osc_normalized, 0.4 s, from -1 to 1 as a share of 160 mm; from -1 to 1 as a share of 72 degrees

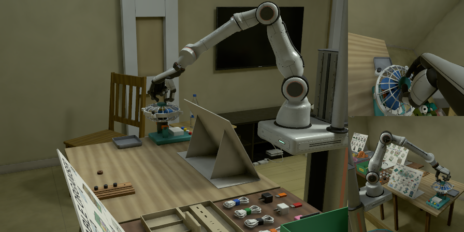R 592 -381 210, 4 -4 -100, 76 -64 6, 13, tips 24 42 155, 25 91 157, 9 61 105, -14 57 93, -30 56 84. Base. Camera 1097 1403 631, -29 -92 -26, -95 31 -1

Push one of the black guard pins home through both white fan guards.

[-0.007, 0.004, -0.079, 0.000, 0.000, 0.000, 0.81, 0.000, 0.000, 0.000, 0.000, 0.000, 0.000, 0.000, 0.000, 0.000, 0.000, 0.000, 0.000, 0.000, 0.000, 0.000, 0.000, 0.000, 0.000]
